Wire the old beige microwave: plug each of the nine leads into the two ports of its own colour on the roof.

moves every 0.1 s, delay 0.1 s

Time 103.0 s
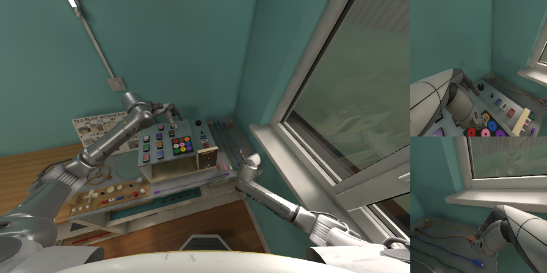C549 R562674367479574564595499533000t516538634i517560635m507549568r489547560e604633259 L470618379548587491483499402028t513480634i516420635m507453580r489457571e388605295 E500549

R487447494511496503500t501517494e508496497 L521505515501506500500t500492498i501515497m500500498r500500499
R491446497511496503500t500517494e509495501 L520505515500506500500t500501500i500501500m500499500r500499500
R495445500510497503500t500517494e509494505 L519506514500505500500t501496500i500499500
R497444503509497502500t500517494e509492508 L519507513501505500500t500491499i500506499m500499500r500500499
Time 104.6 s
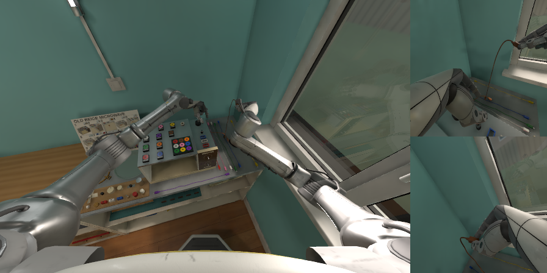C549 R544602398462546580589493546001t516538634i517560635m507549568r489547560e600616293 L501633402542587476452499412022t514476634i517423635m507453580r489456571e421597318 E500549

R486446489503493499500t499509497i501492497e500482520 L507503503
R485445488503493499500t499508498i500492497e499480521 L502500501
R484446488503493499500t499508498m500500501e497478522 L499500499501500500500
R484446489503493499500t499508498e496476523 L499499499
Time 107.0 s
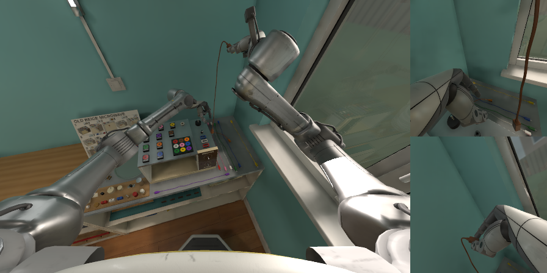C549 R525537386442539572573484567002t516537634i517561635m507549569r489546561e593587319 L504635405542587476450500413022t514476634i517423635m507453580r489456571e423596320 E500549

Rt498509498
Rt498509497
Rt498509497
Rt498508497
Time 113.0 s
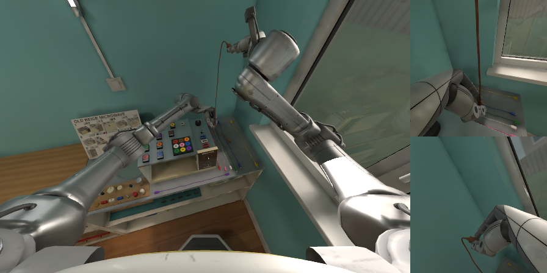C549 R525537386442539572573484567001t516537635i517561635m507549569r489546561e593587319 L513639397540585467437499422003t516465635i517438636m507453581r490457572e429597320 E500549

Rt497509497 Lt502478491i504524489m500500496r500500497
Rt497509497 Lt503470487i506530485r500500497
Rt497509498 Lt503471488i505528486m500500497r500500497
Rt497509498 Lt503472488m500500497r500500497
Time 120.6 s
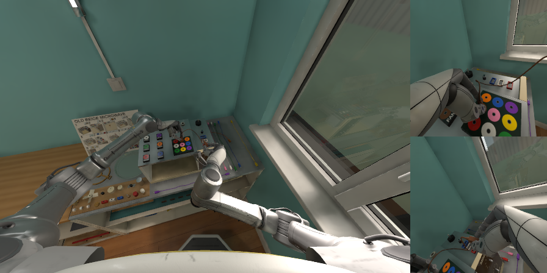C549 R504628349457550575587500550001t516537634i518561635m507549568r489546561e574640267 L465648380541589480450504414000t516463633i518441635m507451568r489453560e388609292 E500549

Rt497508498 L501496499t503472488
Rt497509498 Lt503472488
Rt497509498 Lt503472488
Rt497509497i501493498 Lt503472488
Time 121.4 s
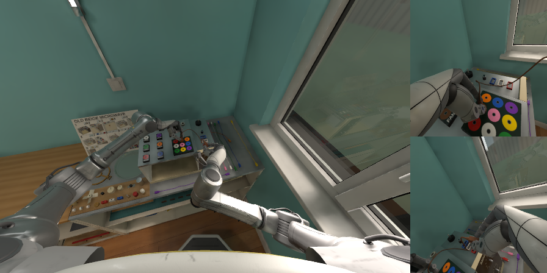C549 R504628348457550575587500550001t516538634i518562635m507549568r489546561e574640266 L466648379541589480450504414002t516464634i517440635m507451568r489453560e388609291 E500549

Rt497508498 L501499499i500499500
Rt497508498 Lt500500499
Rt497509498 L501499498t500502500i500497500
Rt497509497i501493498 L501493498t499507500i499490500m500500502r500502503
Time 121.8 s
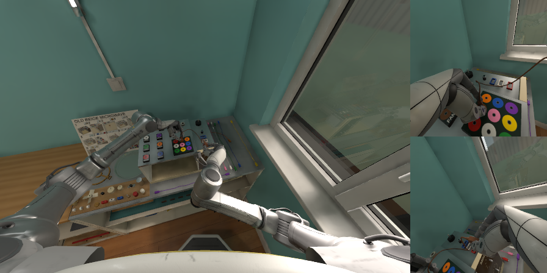C549 R504628348457550575587500550002t516537635i518561635m507549569r489546561e574640266 L466648379541589480450504414004t516466633i517439635m507451568r489453560e388609291 E500549

R501499499501500500500t497509497 L501485499t499510501i499487500m500501508r500503507
R500499498502500500500t497509497 L501476499t498510500i499487500m500501505r500503507
R498499498504501500500t497508498i501492498 L501469498499499500500t499505500m500503506r500501506
R494498498507502500500t497508498 L502469496497498500500t500501500m500501504r500500504
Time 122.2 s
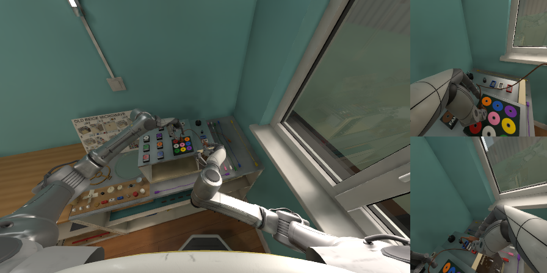C549 R503628348458549576587499549001t516538634i518562635m507549569r489546561e574640266 L465641379541589480450504413021t514476634i517425635m507452574r489457567e386606292 E500549

R491498498510503500500t497508497 L503472493495496499500m500500506r500500503
R490498499512504499500t497508497i501492497 L504479488492492498500r500500502
R490498499513504499500t497508497e491499506 L506484484489490498500
R489498498513504499500t497508498e492498507 L507487482487488498500
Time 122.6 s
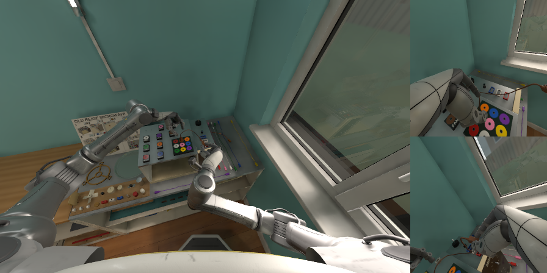C549 R500627349462537585589491544001t516537634i518561635m507549569r489546561e570641267 L467630376545586476458497409021t514476634i516423635m507453579r489457571e384603293 E500549

R491498498512504500500t497509498e491498506 L507488482486488498500
R493498498509502500500t497509498 L507488482486488498500
R496498499506501500500t497509498 L507488481486488498500
R499499499t497509497 L507488481486488498500
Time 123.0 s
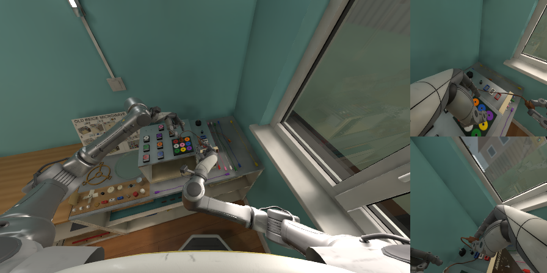C549 R496626348466524591591483538001t516537635i518561635m507549569r489546561e568640268 L470625368553579468475479406021t514476634i516423635m507453580r489456571e384604291 E500549

Rt497509497 L507488481486488498500
R501499499500500500500t497509497 L507488481486488498500
Rt497508497 L507488481486488498500
Rt497508498 L507488481486488498500
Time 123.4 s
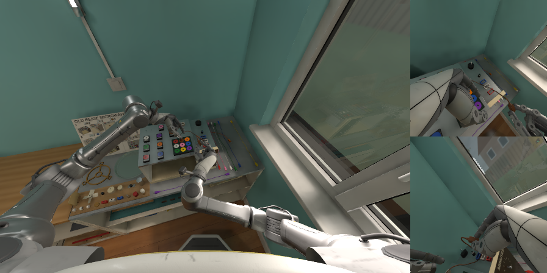C549 R495626349467523592591483537001t516537634i518561635m507549569r489546561e567640269 L472620360561570463491460409021t514476634i516423635m507453580r489456571e383604291 E500549

Rt497509498 L507490482486488498500
Rt497509498 L510495486486488498500
Rt497509497 L513501491486488498500
Rt497509497 L515508497487489498500
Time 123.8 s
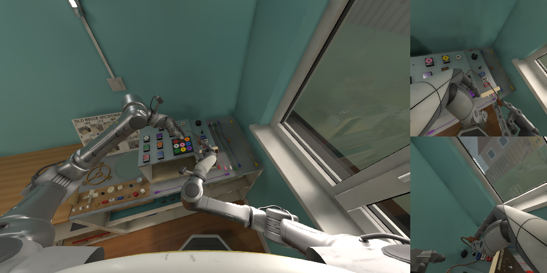C549 R495626349467523592591483537001t516537635i518561635m507549569r489546561e567640269 L476617354571560462506442419021t514476634i516423635m507453580r489456571e385606291 E500549

R502500499t497509497 L516512501488490498500
Rt497509497 L513510502491492499500
Rt497509497 L509506501495495500500
Rt497509498 L505502499498498500500
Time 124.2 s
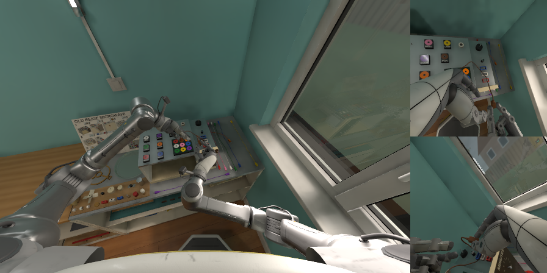C549 R496626349467523592591483537001t516537634i518561635m507549569r489546561e567640268 L481621354577552463514430430021t514476634i516423635m507453580r489456571e389608293 E500549

Rt497509498
Rt497509498
Rt497509497
R501499499t497509497 L502500499t500499500i500502500
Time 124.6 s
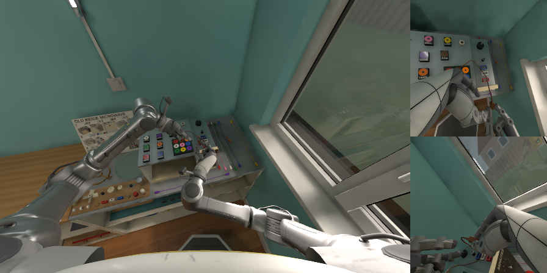C549 R496626349467523592591483537001t516537635i518561635m507549569r489546561e567640268 L482621354577552464515429431021t514476634i516423635m507453580r489456571e390609293 E500549

Rt497509497 L504501499t501496500i500505500
Rt497509497 L508502499500499500500
Rt497509497 L513504498
Rt497509497 L518505497t501487497i502513497m500500498r500500498
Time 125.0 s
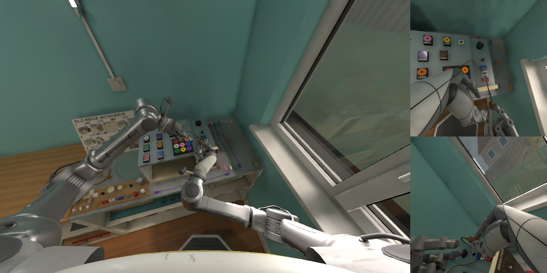C549 R496626349467523592591483537001t516537635i518561635m507549569r489546561e567640268 L484622354578552464515429431016t515472634i517427635m507453580r489456571e392610293 E500549

Rt497509497 L519505497501499499500t500499500i500501500m499500501r500500501
Rt497509498 L516504498t500492499i501509498m499500499r500500499
Rt497509498 L511502498t499506502i499494502m500500501r500500501
Rt497509498 L507501498i499495501
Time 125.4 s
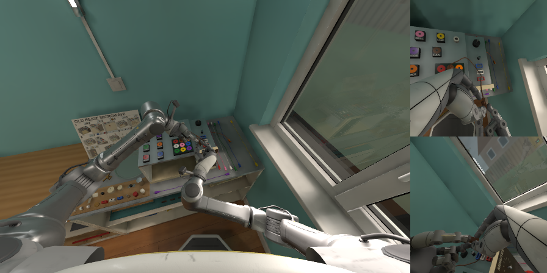C549 R495626349467523592591483537001t516537635i518561635m507549569r489546561e567640268 L491625354578551465515429431006t516466633i518434634m506453579r489456571e395612294 E500549

Rt497509497 L503500499t499505501m500500501
Rt497509497
Rt497509497
Rt497509497
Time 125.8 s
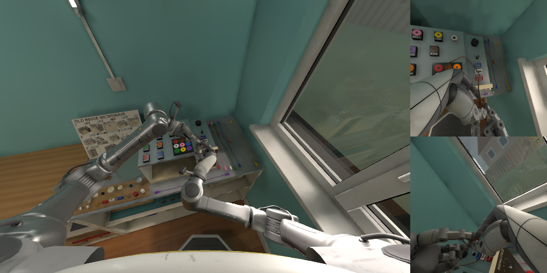C549 R495626349467523592591483537001t516537635i518561635m507549569r489546561e567640268 L492625354578551465515429431014t515471634i517428636m507453580r489456571e396613294 E500549

Rt497509497 Lt501497500i500503500
Rt497509497 Lt501494500i500505500
Rt497509497 Li500505500
Rt497509498 Lt501495500i500506500
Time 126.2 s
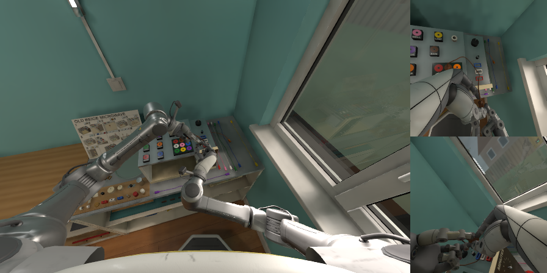C549 R495626349467523592591483537001t516537634i518561635m507549569r489546561e567640268 L492625354578551465515429431008t516467634i517431636m507453580r489456571e396613294 E500549

Rt497509498 Lt501496500i501506500
Rt497509498 Lt501496500i501506500
Rt497509497 Lt500497499i500504499
Rt497509497 Lt501487495i502513494m500500498r500500498
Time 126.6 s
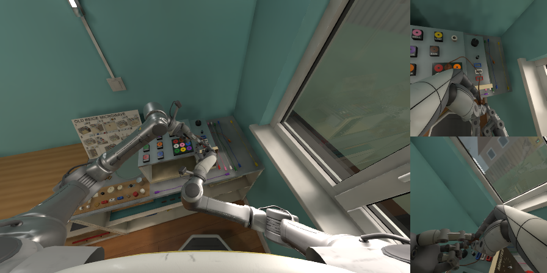C549 R496626349467523592591483537001t516537635i518561635m507549569r489546561e567640268 L492625354578551465515429431002t516463635i518437636m507453580r489456571e396612294 E500549

Rt497509497 Lt502476490i504523489m500500496r500500497
Rt497509497 Lt503470487i505526487r500500497
Rt497509497 Lt503471487m500500497r500500497
Rt497509497 Lt503471487m500500497r500500497
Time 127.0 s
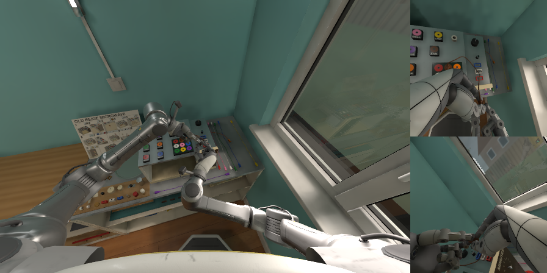C549 R495626349467523592591483537001t516537635i518561635m507549569r489546561e567640268 L492625354578551465515429431000t517462634i518440634m507453576r489456568e396613294 E500549

Rt497509497 Lt503471488m500500497r500500497
Rt497511496i501491497r500501499 Lt503472488m500500497r500500497
Rt498512496i502489496 Lt503471487m500500497r500499497
Rt497510497i501491497m500500499 Lt503471487m500500497r500499497
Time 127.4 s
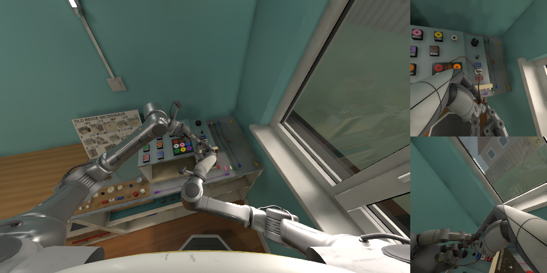C549 R495626349467523592591483537001t516537634i517561635m507549569r489546561e567640269 L492625354578551465515429431000t517462634i518440634m507453573r489456564e396613294 E500549

Rt498512496i502489496 Lt503471487m500500497
Rt498514496i502488496 Lt503471487m500500497r500499498
Rt498516495i502486495 Lt503471487m500499497
Rt498512496i501489496 Lt503471488r499499499
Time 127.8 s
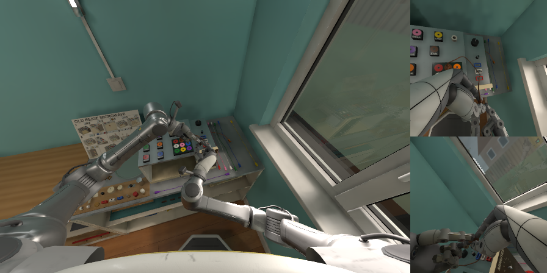C549 R495626349467523592591483537001t516538634i518561635m507549568r489547560e567640269 L492625354578551465515429431000t517461633i518440634m507452569r489455561e396613294 E500549

Rt499503499i500497499 Lt503472488r499499499
Rt500499500i500501500 Lt503471487
Rt500499500 Lt503471487
Rt500499500i500501500 Lt503471487
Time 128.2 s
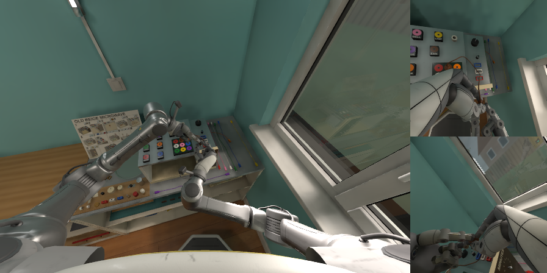C549 R495626349467523592591483537003t516536635i517562636m507549568r489547560e567640268 L492625354578551465515429431000t517461634i518440634m507452568r488454560e396613294 E500549

Rt500499500i500501500 Lt503472487
Rt500497500i500503500 Lt503472487
Rt499495500i499506500m500500502r500498503 Lt503472488
Rt499497500m500499508r500497507 Lt503472488
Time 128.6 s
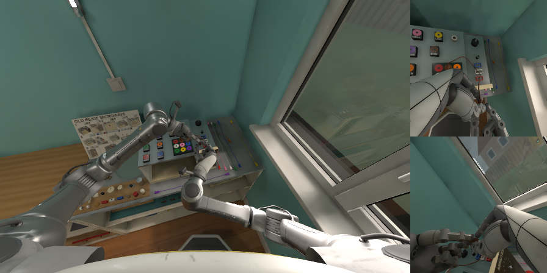C549 R495626349467523592591483537008t516533635i517565635m507549568r489546561e567640268 L492625354578551465515429431000t517461633i518439635m507452568r488454560e396613294 E500549

Ri499504500m500499505r500497507 Lt503472488
Rm500497506r500499506 Lt503472488
Rm500499504r500500504 Lt503472488
Rm500499504r500500503 Lt503472488
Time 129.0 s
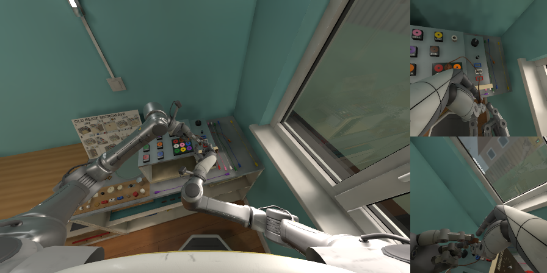C549 R496626349467523592591483537010t515532635i516569636m507546576r489544569e567640268 L492625354578551465515429431000t517461633i518439635m507452568r488454560e396613294 E500549

R501499498 Lt503472488
R502499497m499500502r500500501 Lt503472488
R504498493m499501502 Lt503472488
R505497489 L499499498501501501500t503472488
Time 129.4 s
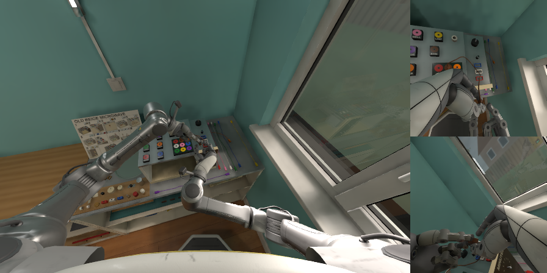C549 R496626347467523592591483537010t515532635i516570636m507546578r489544571e568641268 L492625354578551465515429431000t517461633i518439635m507452568r488454560e396613294 E500549

R507497487497499500500m500501502 L494497496504502502500t503472488
R510498489494498501500 L489495495507504503500t503472488
R512500494489497501500 L487492495511506504500t503472487
R513502500485496501500e510500498 L487490495514508505500t503472487
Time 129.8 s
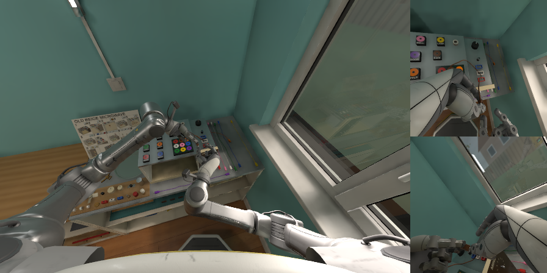C549 R499626344464531588590487541010t515532635i516570636m507547580r489544571e571641264 L487623353574558466514437423000t517461633i518439635m507452568r488454560e392611293 E500549

R514503503484495501500e510499501 L490489495515508505500t503472488
R513503503485495501500e509499501 L494488497515508505500t503472488
R509502502489496501500 L496487497515509505500t503472488
R506501500493498500500 L496487496515509506500t503472488
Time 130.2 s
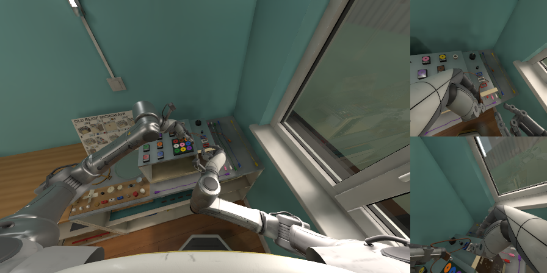C549 R504628345457548577587498549010t515532635i516570636m507547580r489544571e575641264 L483619352565570472508457410000t517461633i518439635m507452568r488454560e387608291 E500549

L495488496515508506500t503472488
R501499499499500500500 L495487496515508505500t503472488
R501499499 L495488497515509505500t503472487
L496488497515509505500t503472487
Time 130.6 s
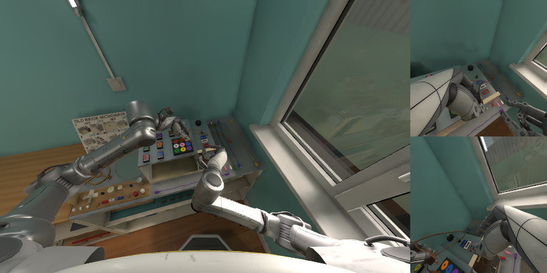C549 R504628345457550575587500550010t515532635i516570636m507547580r489544571e575641264 L480614351556581481499479402000t517461633i518439635m507452568r488454560e383605291 E500549

L496488496515508505500t503472488
L496489496513507505500t503472488
L497492497510505503500t503472488
L498495498506503502500t503472488
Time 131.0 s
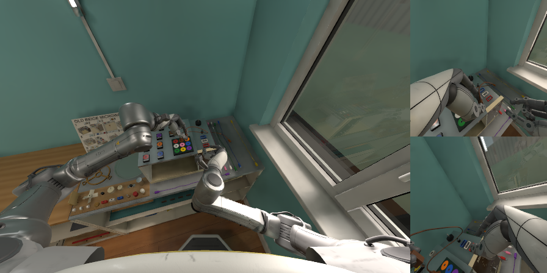C549 R505628345457550575587500550010t515532635i516570636m507547580r489544571e575641264 L478610351549587492489497401000t517461633i518439635m507452568r488454560e380603289 E500549

L500497498503502501500t503472488
Lt503472488
L502499499t503472488
Lt503472488
Lt503472488
